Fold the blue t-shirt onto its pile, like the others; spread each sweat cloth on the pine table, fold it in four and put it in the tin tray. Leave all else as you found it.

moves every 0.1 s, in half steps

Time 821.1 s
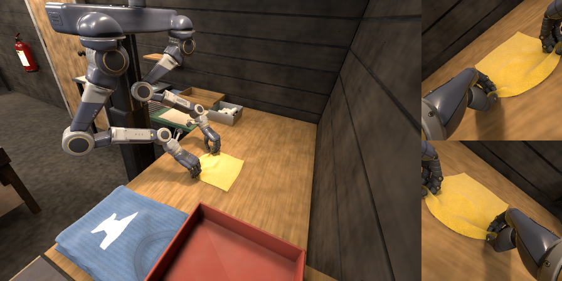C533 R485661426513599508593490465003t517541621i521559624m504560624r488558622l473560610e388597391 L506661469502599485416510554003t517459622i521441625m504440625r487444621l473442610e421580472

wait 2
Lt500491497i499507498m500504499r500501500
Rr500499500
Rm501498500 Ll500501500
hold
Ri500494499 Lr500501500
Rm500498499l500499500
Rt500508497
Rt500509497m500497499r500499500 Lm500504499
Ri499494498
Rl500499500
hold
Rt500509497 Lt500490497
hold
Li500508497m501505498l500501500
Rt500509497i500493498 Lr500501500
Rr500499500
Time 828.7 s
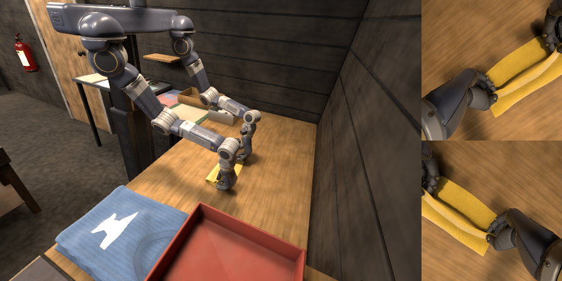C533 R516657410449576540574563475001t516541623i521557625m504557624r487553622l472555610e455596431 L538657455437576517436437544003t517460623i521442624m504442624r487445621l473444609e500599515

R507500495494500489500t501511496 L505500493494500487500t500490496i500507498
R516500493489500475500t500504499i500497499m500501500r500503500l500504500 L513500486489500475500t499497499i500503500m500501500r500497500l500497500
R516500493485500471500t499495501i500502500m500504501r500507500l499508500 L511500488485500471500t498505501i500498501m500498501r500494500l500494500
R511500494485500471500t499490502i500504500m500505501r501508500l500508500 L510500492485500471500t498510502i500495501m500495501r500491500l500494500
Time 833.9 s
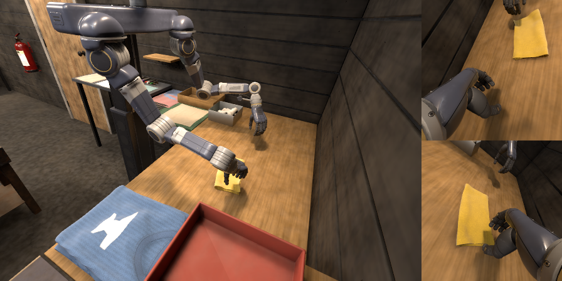C533 R528647403502600508558493581046t515516624i521577625m504577626r487578622l473579610e453598420 L567638494494599509467489594048t515485624i521422625m504421626r487421621l472419610e492597538

R489506504503470496500 L499494545498514498500
R489508504503468496500t500499500m500501500l500501500 L501494545498514498500t500501500m500499500r500499500l500499500
R489508502503468496500 L500494543500516498500
R490506500503472496500 L500496541500514498500t500501500i500499500
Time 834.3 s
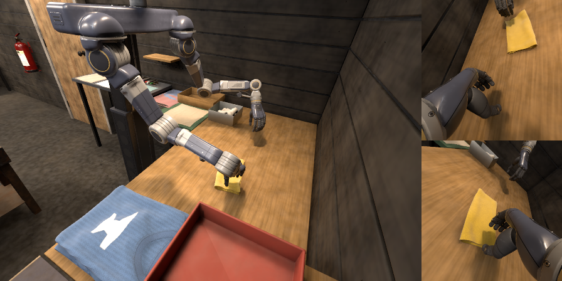C533 R526649404502599510537490592047t515516624i521578625m503578626r487578622l473581609e457596416 L568637504497600509478491597050t515486624i521421625m504420626r487420621l472418610e493595541

R492506500503476496500 L499496535500512498500
R493504503503478496500 L499496528500510498500
R494502501501484496500 L498496522500508498500
R494504501500490498500 L497498516
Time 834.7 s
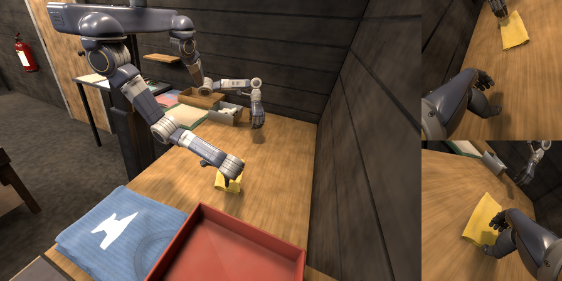C533 R525650404503599512523488597047t515516624i521578625m503578626r487578622l473580609e459595413 L568637510499600509485491598051t515486624i522420625m504420626r487420621l472418610e493594543

R496522501 L497498507500502500500
R498534500 L498498502
R496524499500500500500
R496508499
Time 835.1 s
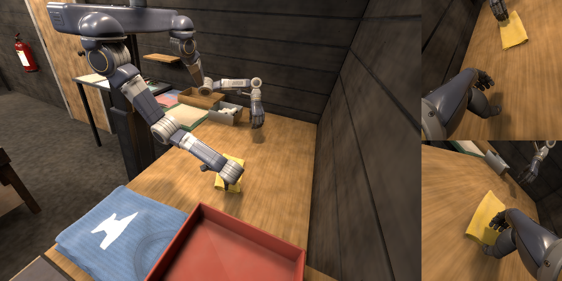C533 R525655404502599512522487597047t515516624i521578625m503578626r487578622l473580609e460594412 L568637511499600509486491599051t515486624i522420625m504420626r487420621l472418610e494594544

hold
hold
R498498500
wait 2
L496498497
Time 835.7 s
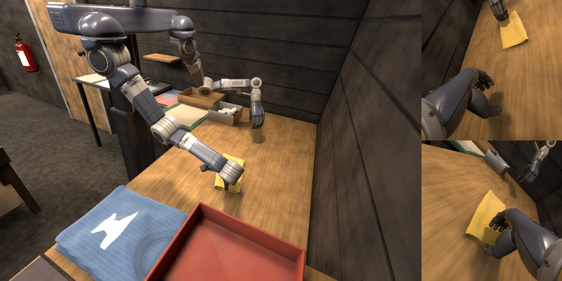C533 R525655404503599512522488597047t515516624i521578625m503578626r487578622l473580609e460594412 L568637511499600509486491599051t515486624i522420625m504420626r487420621l472418610e494594544

hold
hold
Le503494507
hold
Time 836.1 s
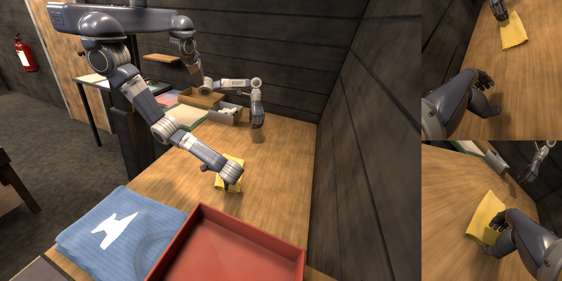C533 R525655404503599512522488597047t515516624i521578625m503578626r487578622l473580609e460594412 L568637511499600509486491599051t515486624i522420625m504420626r487420621l472418610e494593544

R498506500
R498518500
R496524499
R496520497
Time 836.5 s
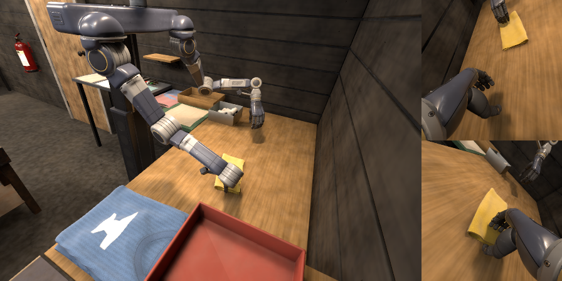C533 R525659404502599512522488597047t515516624i521578625m503578626r487578622l473580609e460594411 L568637511499600509486491599051t515486624i522420625m504420626r487420621l472418610e493593544

R498512500
R498508500
hold
R496502499
Rt500500501m501499499r500497500l500497500
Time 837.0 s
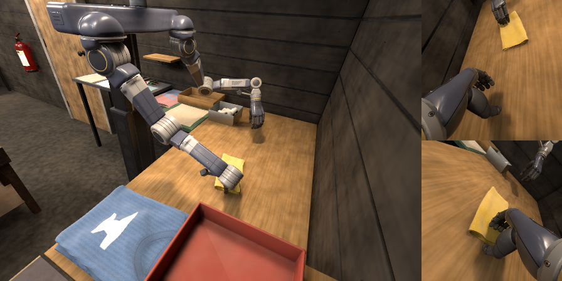C533 R525661404503599512522488597047t515516624i521578625m504578626r487578622l473580609e460593410 L568637511499600509486491599051t515486624i522420625m504420626r487420621l472418610e493593544

R496502501t500505500i500498500m501498500r500494500l500494500
R498504502t501510499i500495500m500497500
R497504504t501517497i500492499m500495499l500496500
R497502506502500498500t501516497i500492499m500495499r500497500l500497500
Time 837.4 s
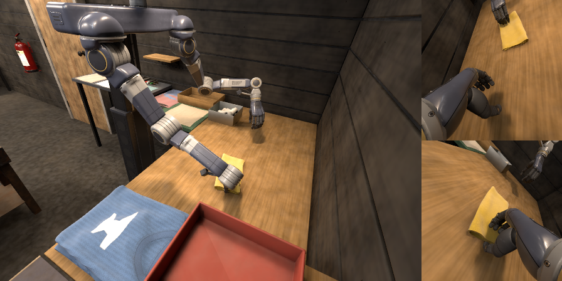C533 R526661404503599512522488597039t516521624i521575625m504576625r487573622l473575609e460593410 L568637511499600509486491599051t515486624i522420625m504420626r487420621l472418610e494593544

R497500506504500499500t501516496i500490498m500493499r500496500l500496500
R497500504i500490498m500493499r500495500l500496500
R498500502502500498500t500509498i500491499r500496500l500496500
R498500502502500498500t500506499i500493499m500495500r500496500l500495500
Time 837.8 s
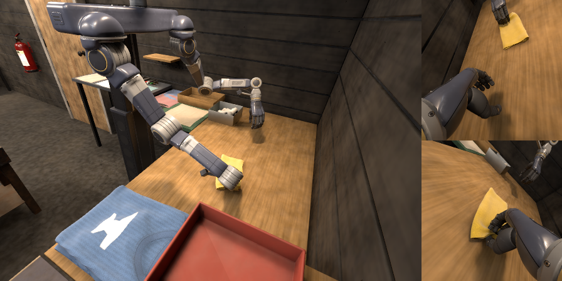C533 R526661406503599514522485597014t516538621i521565624m504568624r487567622l472570609e460593410 L568637511499600509486491599051t515486624i522420625m504420626r487420621l472418610e494593544

R497500504t500506499i500494499m500496500r500496500
R499500504504500501500t501507498i499493499m500495500r500496500l500496500
R499500504504500499500t501508497i499493498m500495499r500496500l500497500
R497500504504500499500i500493498m500495499r500497500l500497500
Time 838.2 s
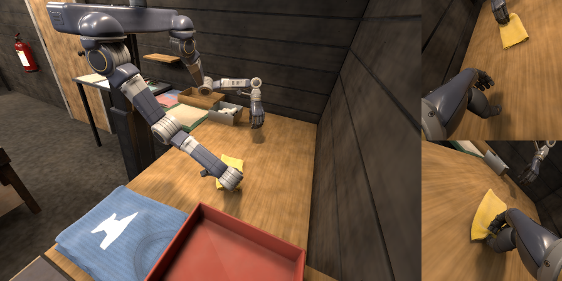C533 R526661406503599516522483596009t516539621i521563624m504564624r487563622l472565610e461593410 L568637511499600509486491599051t515486624i522420625m504420626r487420621l472418610e494593544

R497502504504500499500t501509497i500493498r500497500l500497500
R497502504504500499500
R497500504504500499500m500497500
R497500504504500499500t501509497i500493498r500499500l500499500
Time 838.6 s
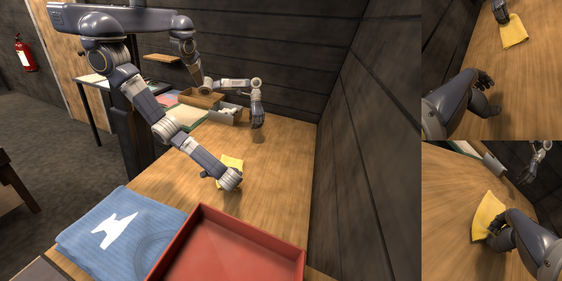C533 R526661407505598520522480596007t516540621i521561624m504562624r487560622l472562609e461592409 L568637511499600509486491599051t515486624i522420625m504420626r487420621l472418610e494593544

R498502502m500497499r500499500
Rt501510497i500492499m500497499r500498500l500499500
Rl500499500
Ri499492498m500497499l500499500
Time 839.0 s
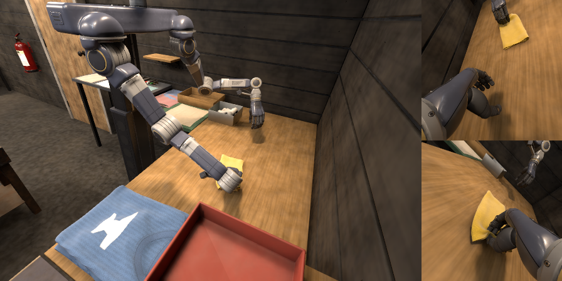C533 R526661407505598521522479595006t515539622i521560625m504560624r487558622l472560609e461592409 L568637511499600509486491599051t515486624i522420625m504420626r487420621l472418610e494593544

Rt501512496i499491497m500496499r500498500l500498500
Rm500496499
hold
Rm500496499r500498499l500499500
hold
Rt502513495i500491497
hold
